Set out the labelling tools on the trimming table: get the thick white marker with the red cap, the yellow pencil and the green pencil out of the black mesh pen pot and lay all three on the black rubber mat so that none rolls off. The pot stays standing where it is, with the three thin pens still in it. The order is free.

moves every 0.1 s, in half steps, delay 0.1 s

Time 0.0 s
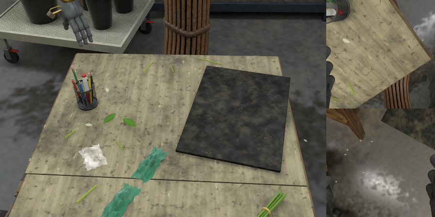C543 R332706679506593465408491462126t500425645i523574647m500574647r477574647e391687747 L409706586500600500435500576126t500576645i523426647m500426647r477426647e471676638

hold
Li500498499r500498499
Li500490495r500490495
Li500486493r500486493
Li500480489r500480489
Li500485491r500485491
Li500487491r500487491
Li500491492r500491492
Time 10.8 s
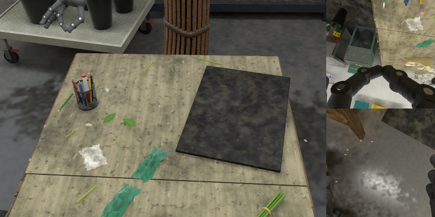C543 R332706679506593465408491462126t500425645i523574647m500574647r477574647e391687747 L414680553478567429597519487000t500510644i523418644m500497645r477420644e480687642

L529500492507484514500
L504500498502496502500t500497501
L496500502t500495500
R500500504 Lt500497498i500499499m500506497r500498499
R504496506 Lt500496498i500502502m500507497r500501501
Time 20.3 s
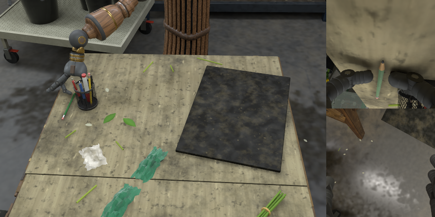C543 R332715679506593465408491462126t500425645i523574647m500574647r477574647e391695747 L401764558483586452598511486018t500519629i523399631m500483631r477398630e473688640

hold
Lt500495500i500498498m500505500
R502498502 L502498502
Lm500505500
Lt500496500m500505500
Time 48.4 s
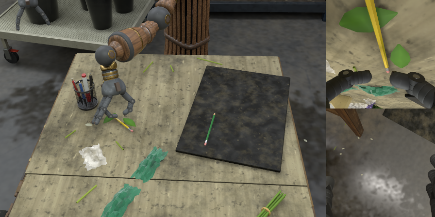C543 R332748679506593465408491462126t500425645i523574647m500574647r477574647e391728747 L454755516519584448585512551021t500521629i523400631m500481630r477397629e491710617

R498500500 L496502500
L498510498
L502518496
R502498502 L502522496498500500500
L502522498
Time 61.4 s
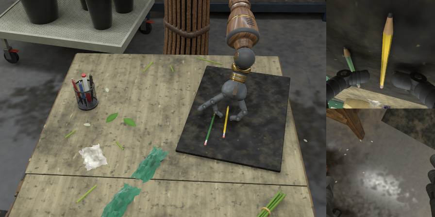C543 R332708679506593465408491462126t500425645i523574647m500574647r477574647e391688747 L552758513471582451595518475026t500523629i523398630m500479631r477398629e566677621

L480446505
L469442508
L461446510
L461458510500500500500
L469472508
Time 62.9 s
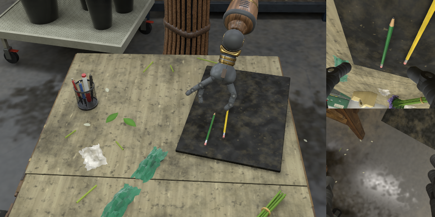C543 R332708679506593465408491462126t500425645i523574647m500574647r477574647e391688747 L541741516471582451595518475092t500554647i523399630m500444648r477398629e579665623

Lt500515498
hold
hold
L498498502t500500499m500501500
L488494505t500491500m500510500
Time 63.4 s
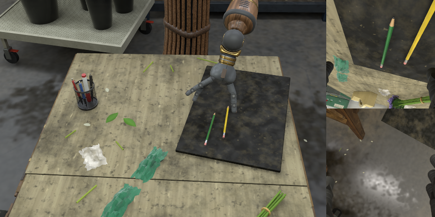C543 R332708679506593465408491462126t500425645i523574647m500574647r477574647e391688747 L541741516471582451595518475126t500575645i523399630m500427646r477398629e580665623

L473488508500502500500t500488500m500512500
L455482513498506500500t500488500m500512500
L441476518496512500500t500491500m500511500
L433474522496520500500t500493500m500512500
L426472523494526500500t500494500m500512500
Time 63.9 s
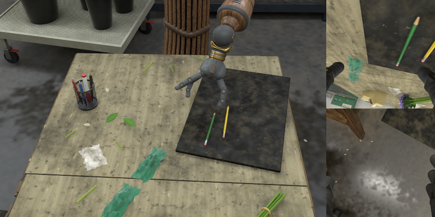C543 R332708679506593465408491462126t500425645i523574647m500574647r477574647e391688747 L530737519468581451593517468100t500561646i523399630m500443647r477398629e581663623

L422472523494528502500t500494499m500512500
L420474525494528502500t500493499m500512500
L420476525494528502500t500492499m500512500
L420474523492528501500t500491500m500512500
L420476523492528501500t500491500m500512500
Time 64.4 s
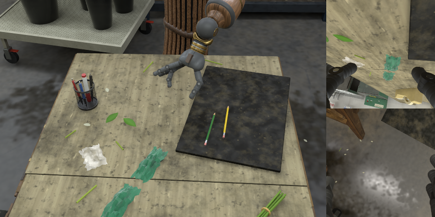C543 R332707679506593465408491462126t500425645i523574647m500574647r477574647e391688747 L508730526456578456582515444073t500552645i523399630m500461647r477398629e579665622

L420478525494528502500t500491500m500512500
L420480525494528502500t500491500m500511500
L420482523494528504500t500491500m500505500
L418484523494528504500t500489500m500504500
L418484523492528503500t500488500
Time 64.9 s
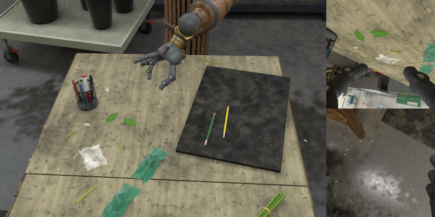C543 R332707679506593465408491462126t500425645i523574647m500574647r477574647e391688747 L485724533444575465563512423047t500540645i523399630m500475647r477398629e571674622

L418486525492528503500t500488500
L418490525494528504500t500498500i500499499m500502500
R502498502 L420492525494528504500t500497499i500501500m500507498r500502502
L420494525494528504500t500496500i500499499m500501500r500499500
L416498523494528504500t500497499m500502499r500500501
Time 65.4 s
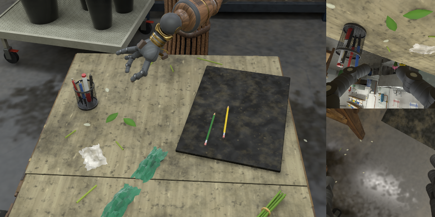C543 R332707679506593465408491462126t500425645i523574647m500574647r477574647e391688747 L463722540434571477540507409033t500531645i523400632m500480646r477398630e555685622

L412500522494528504500t500494499i500499499m500505499r500504503
L414500523494528506500t500499500i500497497m500498500r500501500
L418500523494528506500t500497499i500498498m500502499r500501500
L428498521496524504500t500498501i500496496m500495501r500497497
L439498520496518504500i500497498r500498499
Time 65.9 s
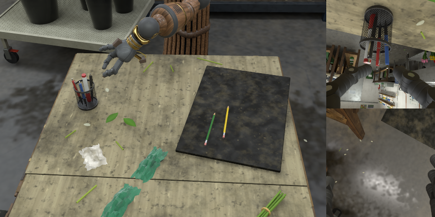C543 R331708679506593465408491462126t500425645i523574647m500574647r477574647e391688747 L439722546426567492514503401027t500526644i523401633m500481645r477400631e533690622

L453498515498512502500
L463500512i500496496r500499500
L473500508500502500500
L482500507i500498498
L492498503
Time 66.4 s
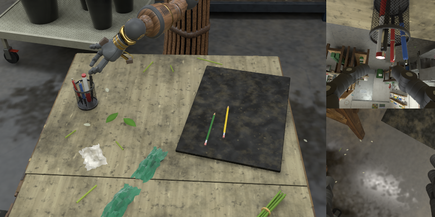C543 R332708679506593465408491462126t500425645i523574647m500574647r477574647e391688747 L428722550425566497506502400029t500525645i523398629m500477646r477398630e520690622

Lr500499499
hold
hold
L496508500
L490516501
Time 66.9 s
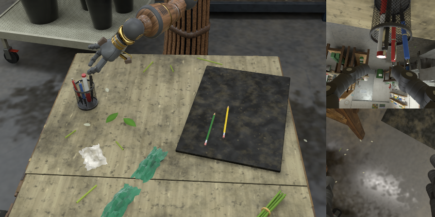C543 R331708679506593465408491462126t500425645i523574647m500574647r477574647e391688747 L427722550425566497506502400029t500524645i523397629m500477646r477399630e519690622

L482524501
R500498498 L478532499498500500500
L478534497
L480530499
L486520499
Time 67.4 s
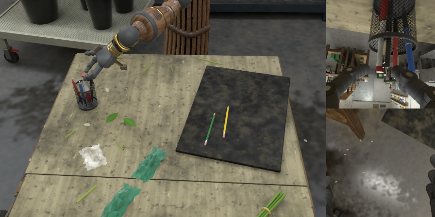C543 R332707679506593465408491462126t500425645i523574647m500574647r477574647e391688747 L421730550425566497506501400029t500524645i523397629m500477646r477399630e513690623

L492512502
R502498502
R500500502 L498500502
hold
hold
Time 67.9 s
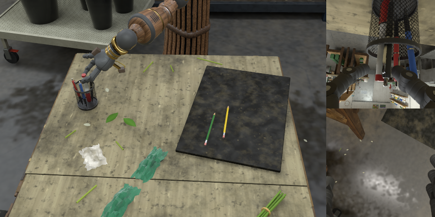C543 R332707679506593465408491462126t500425645i523574647m500574647r477574647e391688747 L420732550425566496506501400029t500524645i523397629m500477646r477399630e510690624

hold
L502498500
hold
L502498498
hold
hold
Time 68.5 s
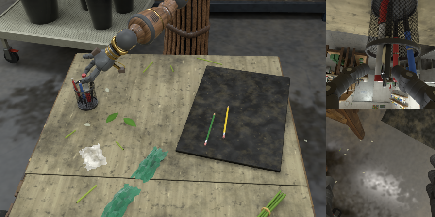C543 R331708679506593465408491462126t500425645i523574647m500574647r477574647e391688747 L420733549425566496506501400029t500524645i523397629m500477646r477399630e511689623

R502498502 L500498502
hold
R498500502 L496500502
L496500502
L496498502
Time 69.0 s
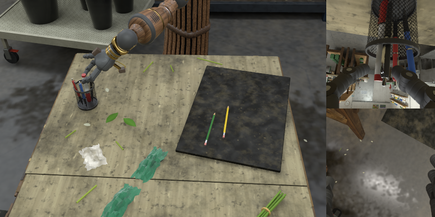C543 R332708679506593465408491462126t500425645i523574647m500574647r477574647e391688747 L420732550425566497506501400029t500524645i523397629m500477646r477399630e510689623

L500498502
hold
R500498498 L504500500
hold
hold
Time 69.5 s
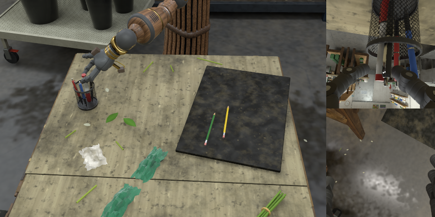C543 R332707679506593465408491462126t500425645i523574647m500574647r477574647e391688747 L419732550425566496506501400029t500524645i523397629m500477646r477399630e510689623

hold
hold
R502498502 L500496504
R502500498 L502498502
hold
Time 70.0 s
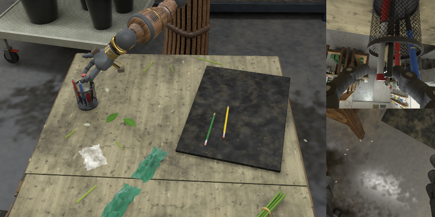C543 R332707680506593465408491462126t500425645i523574647m500574647r477574647e391688747 L419732550425566496506501400029t500524645i523397629m500477646r477399630e510690624

hold
hold
hold
L502498500
hold
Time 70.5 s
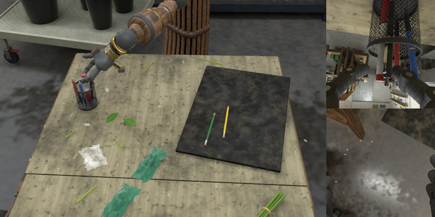C543 R332708679506593465408491462126t500425645i523574647m500574647r477574647e391688747 L419732550425566496506501400029t500524645i523397629m500477646r477399630e510690624

hold
hold
hold
L502498502
L504498502
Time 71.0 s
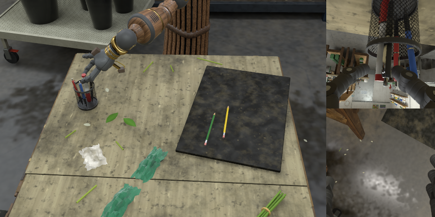C543 R331708679506593465408491462126t500425645i523574647m500574647r477574647e391688747 L419732550425566496506501400029t500524645i523397629m500477646r477399630e510690623

R502496502 L502498502
R500498502 L498498502
hold
R496502502 L496500500
hold
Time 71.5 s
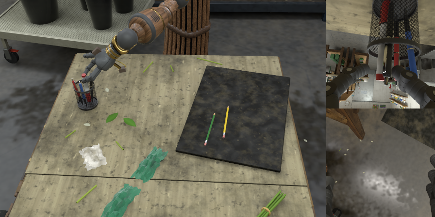C543 R332707679506593465408491462126t500425645i523574647m500574647r477574647e391688747 L420732550425566496506501400029t500524645i523397629m500477646r477399630e511690624

hold
hold
L502498500t500496500m500503500
Lt500494500m500505500
R502498500 L502498500
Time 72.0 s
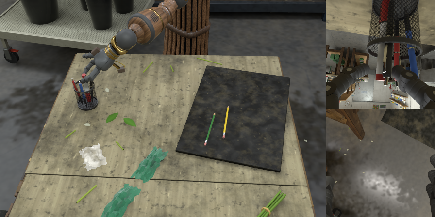C543 R331708680506593465408491462126t500425645i523574647m500574647r477574647e391688747 L419732550425566497505501400029t500524645i523397629m500478646r477399630e510690624

R502498500 Lt500494500m500505500
R502498498 Lt500494500m500505500
Lt500494500m500505500
R500500498 Lt500494500m500505500
Lt500498499m500503499
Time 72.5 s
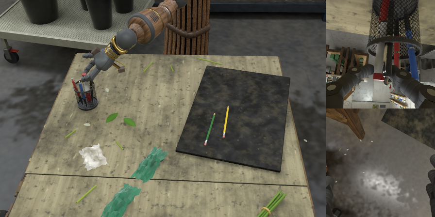C543 R332707679506593465408491462126t500425645i523574647m500574647r477574647e391688747 L419732550425566496506501400014t500516645i523397629m500484647r477399630e510690624

Lt500495497i500503503m500509496r500501500
Lt500491495i500506505m500515493r500504503
Lt500489495i500506505m500516493r500507505
Li500506505r500506505
Li500506505r500504503
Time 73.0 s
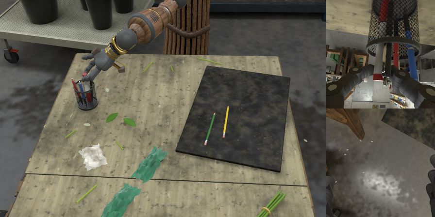C543 R332708679506593465408491462126t500425645i523574647m500574647r477574647e391688747 L420732550425566496506501400011t500514644i523402633m500486646r477406636e510690623

Li500507505
Li500507505r500502501
Li500507504
L498500502i500507504
Li500506504r500503502
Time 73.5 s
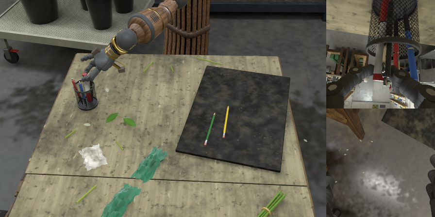C543 R332708679506593465408491462126t500425645i523574647m500574647r477574647e391688747 L420732550425566496506501400011t500514644i523411639m500486646r477411640e510690623

Li500506503r500504503
hold
R502498500 L502498500i500502501r500501500
Li500503501r500497498
L496492502
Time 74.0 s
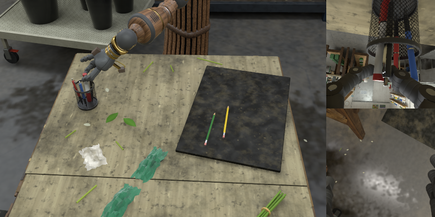C543 R332708679506593465408491462126t500425645i523574647m500574647r477574647e391688747 L420732550425566496506501400011t500514644i523419644m500486646r477414642e510689624

R498500502 L494482502
L496462500
L502440500
L504416502
R502498500 L502398502
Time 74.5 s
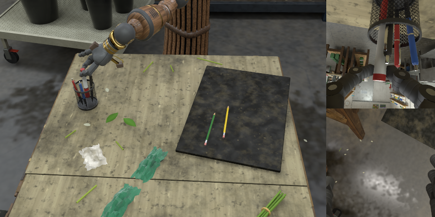C543 R331708679506593465408491462126t500425645i523574647m500574647r477574647e391688747 L419724550425566496506501400011t500514644i523422645m500486646r477413641e511689623

L502386500
L502384500
L500396500504494500500
L502420500510484501500
R502498500 L506450500518474501500
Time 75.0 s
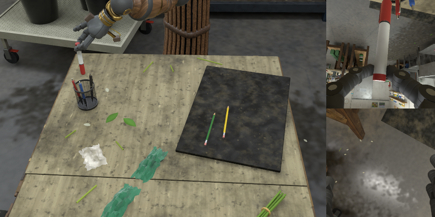C543 R331708679506593465408491462126t500425645i523574647m500574647r477574647e391688747 L419695550425566495508502400011t500514644i523422645m500486646r477413641e512683618

L512480499526462502500
L516496497530454504500
R502498502 L522498499532450504500
L526498498532450506500
L533500492532452506500
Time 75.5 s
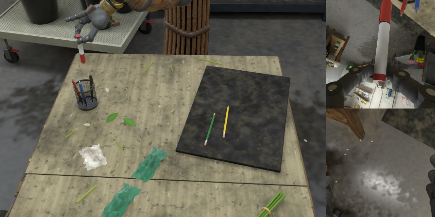C543 R332707680506593465408491462126t500425645i523574647m500574647r477574647e391688747 L422689549428567484542525413011t500514644i523422645m500486646r477413641e515685618

L537500488532452508500
R500500498 L541500486530450508500
L549500489529450510500
L553498489529452512500
L555500487529452512500
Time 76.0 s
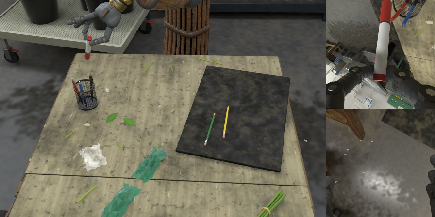C543 R331708679506593465408491462126t500425645i523574647m500574647r477574647e391688747 L433689546433569471572550452011t500514644i523422645m500486646r477413641e526686618

L557502485527452512500
L559506486527450512500
L561506484527450514500
L563508484525450516500
L563510484525450518500
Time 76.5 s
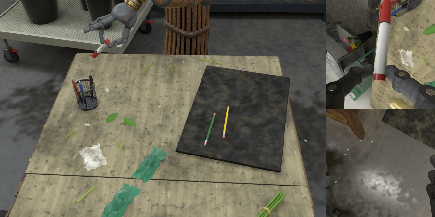C543 R331708679506593465408491462126t500425645i523574647m500574647r477574647e391688747 L449690542441570460576565503011t500514644i523422645m500486646r477413641e542684618

L567512484525450518500
R502496502 L565514484523450517500
R500498502 L559520484523450520500
L557524484523452520500
L559526482521450519500
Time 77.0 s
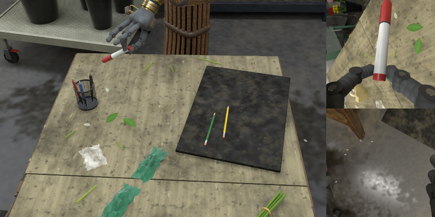C543 R332707679506593465408491462126t500425645i523574647m500574647r477574647e391688747 L468694537451571450550570551011t500514644i523422645m500486646r477413641e559677618

L561526482521450521500
R500498502 L565528484519450523500
L565530484519450523500
L563532484519450523500
R502500498 L565534482517448523500
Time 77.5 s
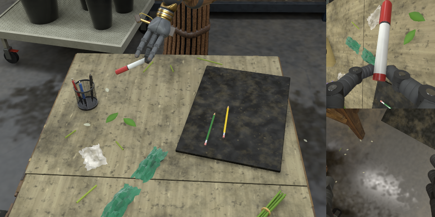C543 R332707679506593465408491462126t500425645i523574647m500574647r477574647e391688747 L485702532462573443505563577011t500514644i523422645m500486646r477413641e573667619

L563536482515448523500
L563536484515450523500
L563536484514450525500
R502498502 L563536484513448525500
L563536484511448525500
